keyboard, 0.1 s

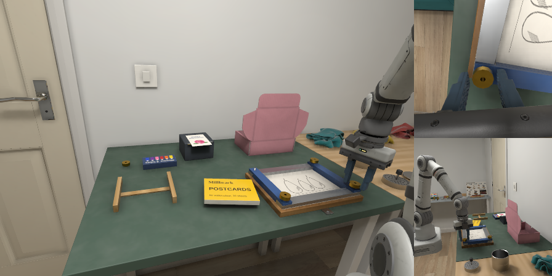R 449 320 529, 1 100 1, -53 -1 85, 36. Camera 376, 1 35 94, 100 -4 0

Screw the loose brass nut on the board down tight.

> q11
